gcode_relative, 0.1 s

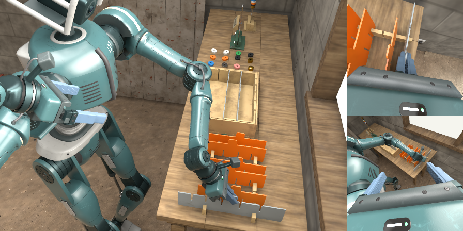R 273 -244 541, 36 73 -58, 90 -43 1, 110. L 583 -16 85, 58 15 -80, 25 -97 0, 3. Base. Camera 694 -680 1031, -32 67 -67, 90 44 0

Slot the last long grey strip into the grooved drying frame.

T2 G91 G1 X0.1 Y0.0 Z5.5 A0.0 B0.0 C0.0 S0.1
